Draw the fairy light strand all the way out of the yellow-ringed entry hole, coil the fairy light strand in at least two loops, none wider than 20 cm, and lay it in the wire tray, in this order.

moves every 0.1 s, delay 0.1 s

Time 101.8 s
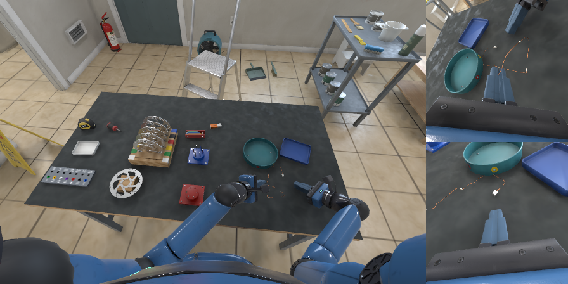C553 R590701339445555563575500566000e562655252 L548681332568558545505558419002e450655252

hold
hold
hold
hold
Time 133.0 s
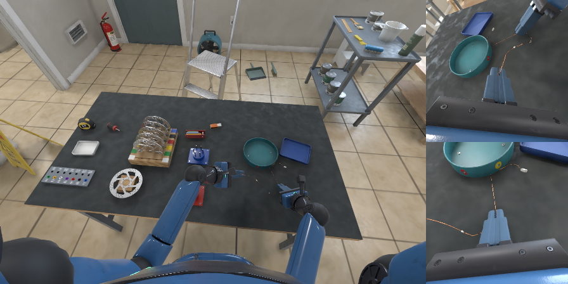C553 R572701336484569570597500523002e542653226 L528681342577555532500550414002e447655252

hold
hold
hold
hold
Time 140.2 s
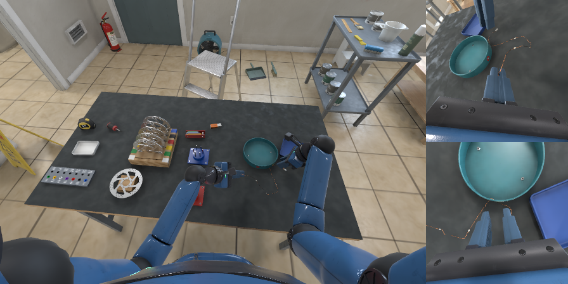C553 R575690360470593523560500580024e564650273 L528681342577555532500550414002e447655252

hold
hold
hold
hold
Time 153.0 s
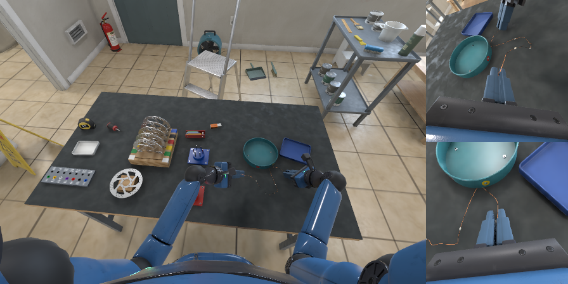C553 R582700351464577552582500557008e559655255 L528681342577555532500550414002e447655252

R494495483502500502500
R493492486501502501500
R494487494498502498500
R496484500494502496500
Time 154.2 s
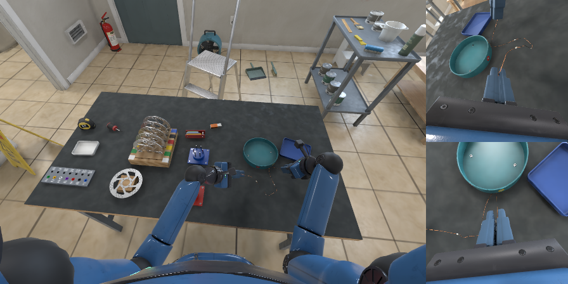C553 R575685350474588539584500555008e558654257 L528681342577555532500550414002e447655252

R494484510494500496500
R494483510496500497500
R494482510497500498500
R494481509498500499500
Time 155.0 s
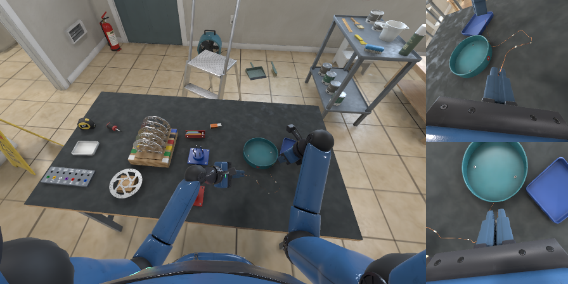C553 R570676357481594529583500555008e560651269 L528681342577555532500550414002e447655251

hold
hold
hold
hold
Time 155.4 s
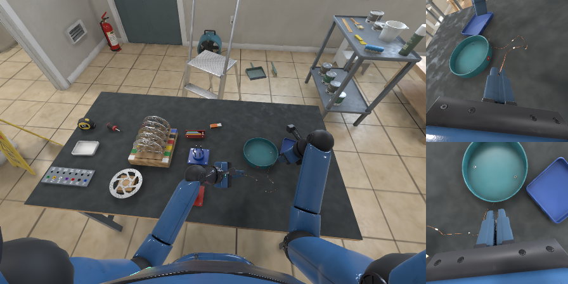C553 R570676357481594529583500555008e560651269 L528681342577555532500550414002e447655251

hold
hold
hold
hold
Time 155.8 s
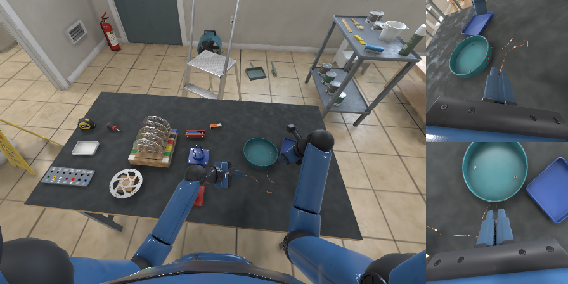C553 R570676357481594529583500555008e560651269 L528681342577555532500550414002e447655252

hold
hold
hold
hold
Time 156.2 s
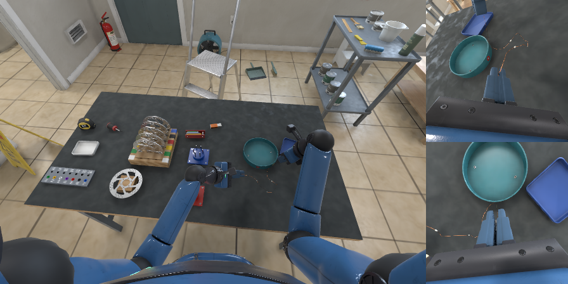C553 R570676357481594529583500555008e560651269 L528681342577555532500550414002e447655252

hold
hold
hold
hold
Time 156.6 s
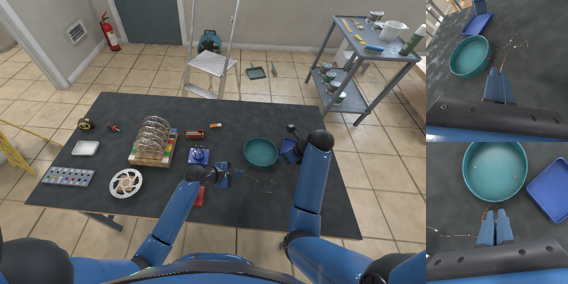C553 R570676357481594529583500555008e560651269 L528681342577555532500550414002e447655252

hold
hold
hold
hold
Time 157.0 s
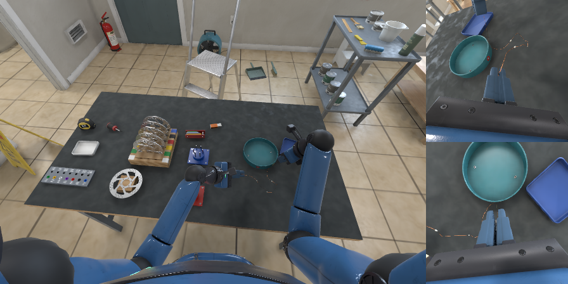C553 R570676357481594529583500555008e560651269 L528681342577555532500550414002e447655252

hold
hold
hold
hold
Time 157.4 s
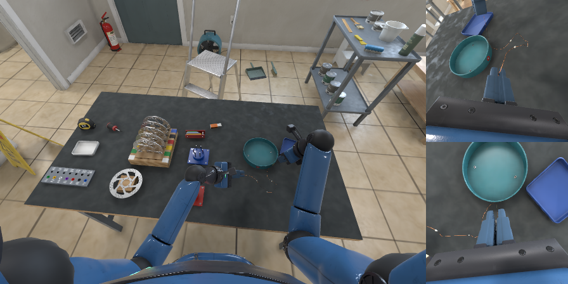C553 R570676357481594529583500555008e560651269 L528681342577555532500550414002e447655252

R501495499
R502502497
R504509495
R505512493502500501500
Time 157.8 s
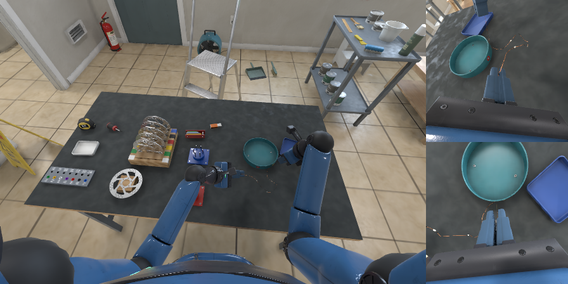C553 R570678356481594529583500555008e560652268 L528681342577555532500550414002e447655251

R506512492503500502500
R506512491505501503500
R506511490507501504500
R507511490507500504500
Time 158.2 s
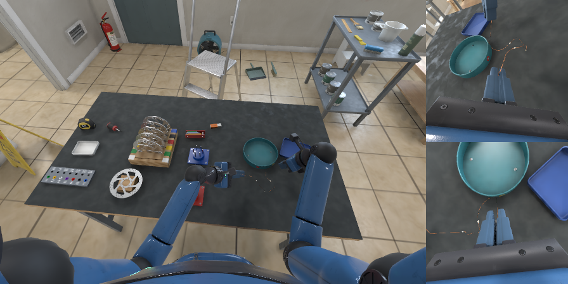C553 R573683354478592533583500555008e559653263 L528681342577555532500550414002e447655252

R507511490507500504500
R506511490508500505500
R505512490508501505500
R504514492508502505500
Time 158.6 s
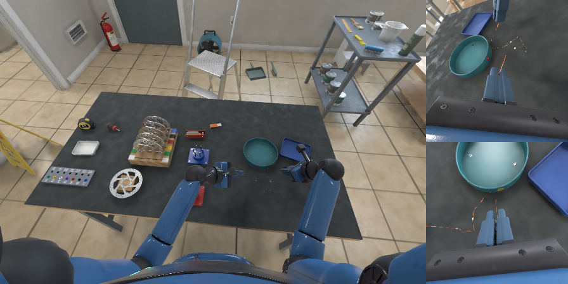C553 R576689349471585545584500555008e557655254 L528681342577555532500550414002e447655252

R503515493508502505500
R502515494508502504500
R502515494507502504500
R502514493507502505500
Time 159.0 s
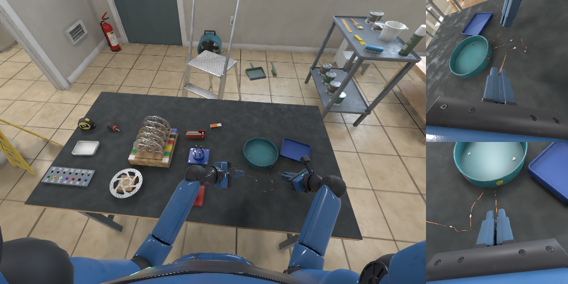C553 R577695346466576555585500552008e554655247 L528681342577555532500550414002e447655252

R503513492508502505500
R505509489508501504500
R507505486507500504500
R509502484506500503500
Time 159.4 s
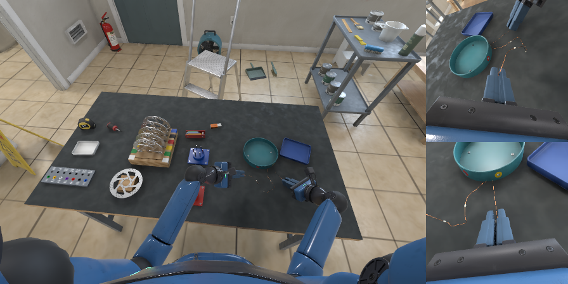C553 R579700342462567564586500551008e551656242 L528681342577555532500550414002e447655252

R509501484505500503500
R506500489
R504499493500500500500
R503499495
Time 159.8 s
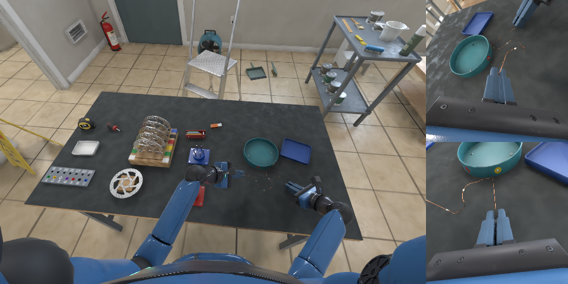C554 R584700334461561569587500549008e551655238 L531680340578555530498550414002e449655251

hold
hold
hold
hold
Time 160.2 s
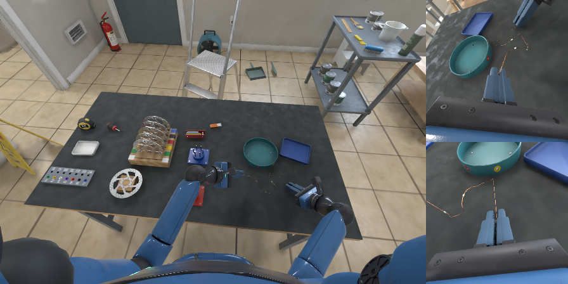C553 R582701337460561569586500551008e549655241 L528681342577555532500550414002e447655252

hold
hold
hold
hold
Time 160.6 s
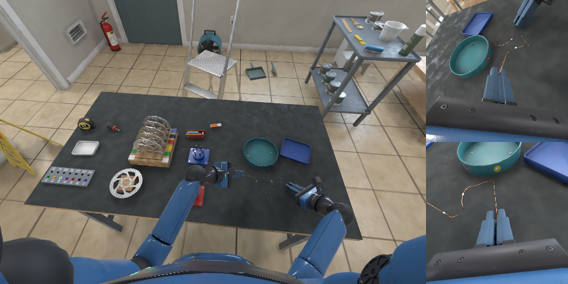C554 R584700334461561569587500549008e550655238 L531680340578555530498550414002e448655251

hold
hold
hold
hold
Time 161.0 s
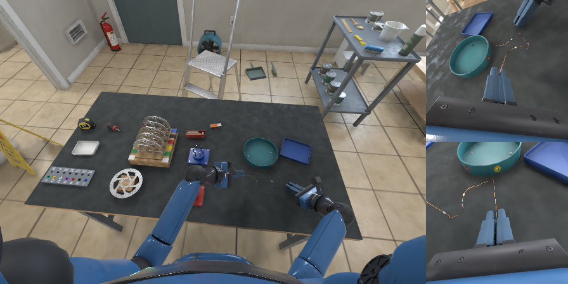C554 R584700334461561569587500549008e550655238 L531680340578555530498550414002e448655251

hold
hold
hold
hold
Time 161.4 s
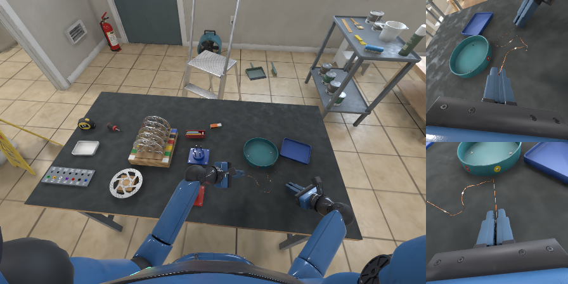C554 R584700334461561569587500549008e550655238 L531680340578555530498550414002e448655251

hold
hold
hold
hold
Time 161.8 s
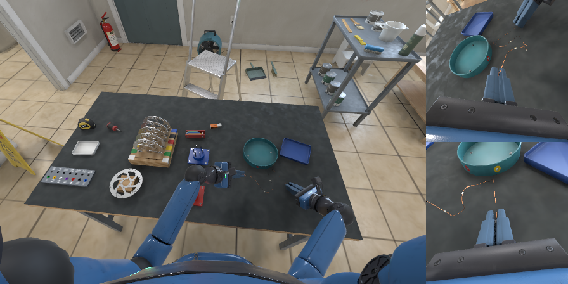C554 R584700334461561569587500549008e550655238 L531680340578555530498550414002e448655251

hold
hold
hold
hold
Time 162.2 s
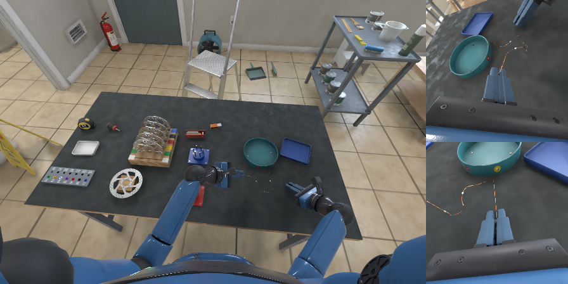C554 R584700334461561569587500549008e550655238 L531680340578555530498550414002e448655251

hold
hold
hold
hold
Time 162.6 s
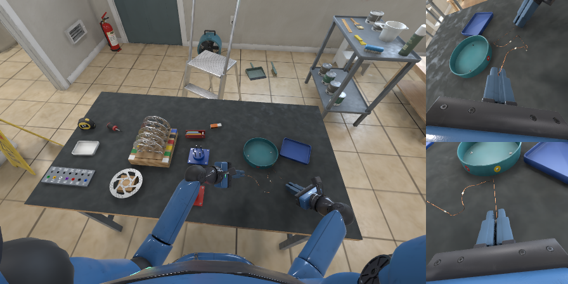C554 R584700334461561569587500549008e550655238 L531680340578555530498550414002e448655251

R500492500495500497500
R499486502491500495500
R498483503489500494500
R498483503489500494500
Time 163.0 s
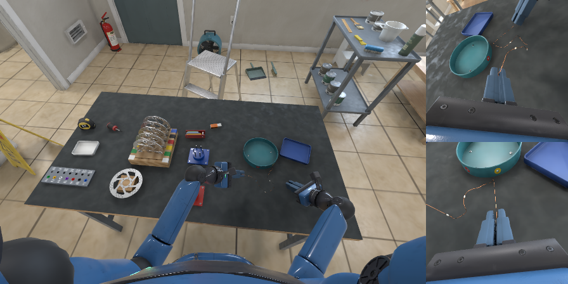C553 R581698338462566565586500551008e550655241 L528681342577555532500550414002e447655252

R498483504490500494500
R498483504491500495500
R497483505492500496500
R496483507492500496500
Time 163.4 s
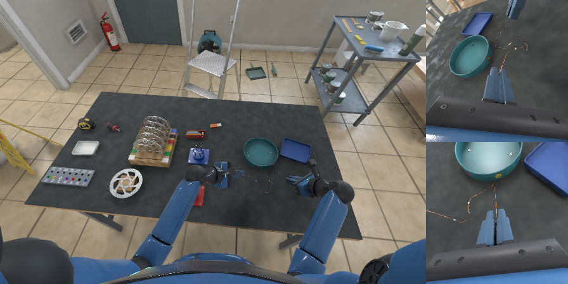C554 R583690337470579554587500549008e553655241 L531680340578555530498550414002e448655251

R495483507493500496500
R496483507493500496500
R496483507493500496500
R495483508493500496500
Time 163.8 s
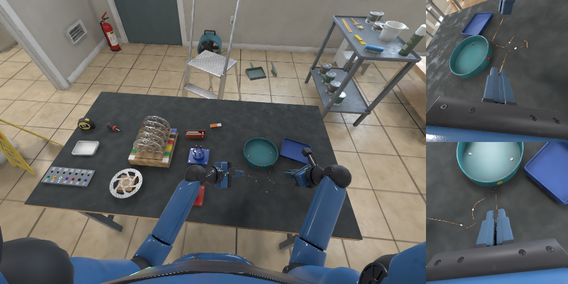C553 R577684344474585545586500551008e555655249 L528681342577555532500550414002e447655252

R494483510495500497500
R494484511496500498500
R493485511497500498500
R493485511498500498500
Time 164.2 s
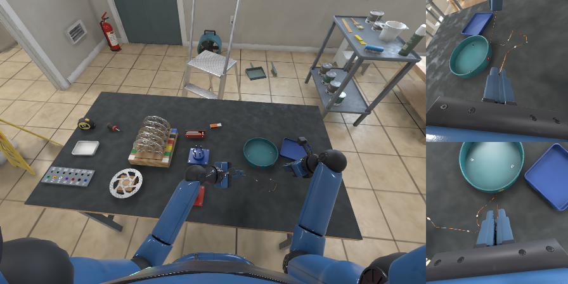C553 R575679348477589539586500551008e558654257 L528681342577555532500550414002e447655252

R493485512498500498500
R494485511497500498500
R496489506
hold
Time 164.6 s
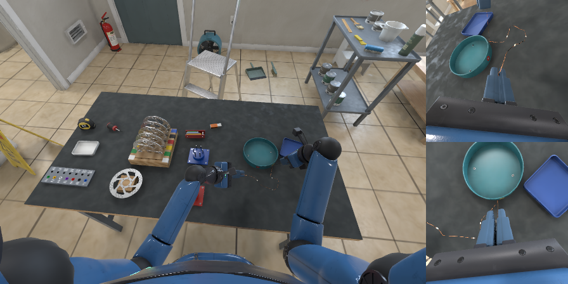C553 R572674354479591535586500551008e559653264 L528681342577555532500550414002e447655252

R500496500
hold
hold
hold
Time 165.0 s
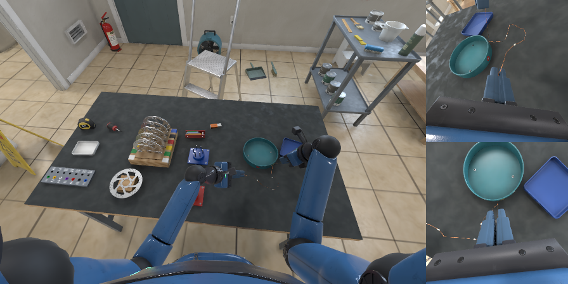C553 R571674354479591535586500551008e559653265 L528681342577555532500550414002e447655252

hold
hold
hold
hold
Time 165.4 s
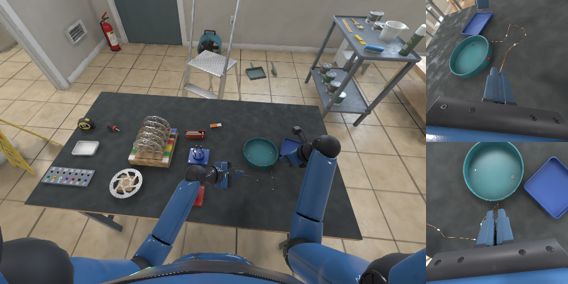C553 R571673354479591535586500551008e560653265 L528681342577555532500550414002e447655252

hold
hold
hold
hold
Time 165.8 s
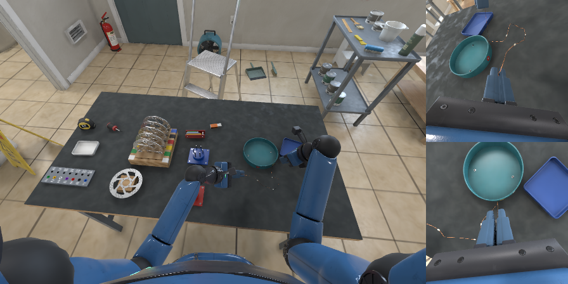C553 R571673355479591535586500551008e559653265 L528681342577555532500550414002e447655252

hold
hold
hold
hold
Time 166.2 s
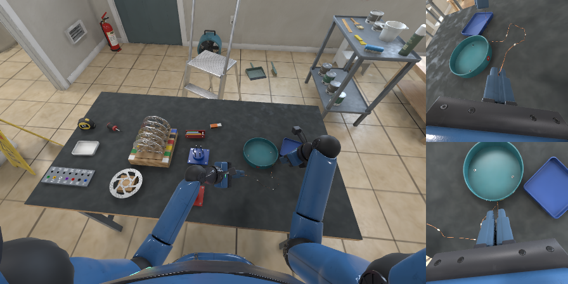C553 R571673355479591535586500551008e559653265 L528681342577555532500550414002e447655252

hold
hold
hold
hold
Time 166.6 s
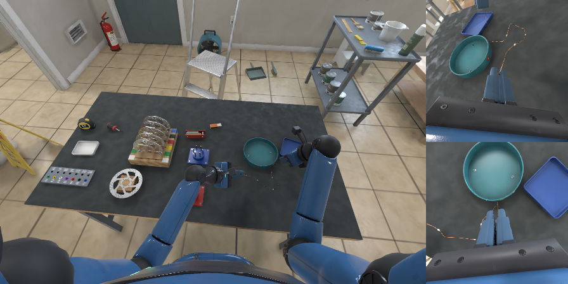C553 R571673355479591535586500551008e559653265 L528681342577555532500550414002e447655252

hold
hold
hold
hold
